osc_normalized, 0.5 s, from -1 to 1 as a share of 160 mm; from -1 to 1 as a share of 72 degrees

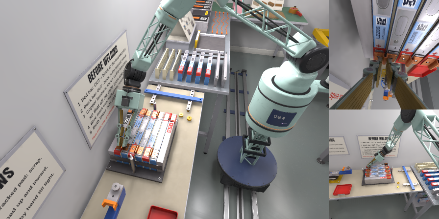R 548 -800 144, 72 0 -69, 0 100 0, 12. Camera 1043 -472 904, -70 -17 -70, -24 97 0

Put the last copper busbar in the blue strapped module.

[-0.001, 0.000, -0.020, 0.000, 0.000, 0.000, 0.64]
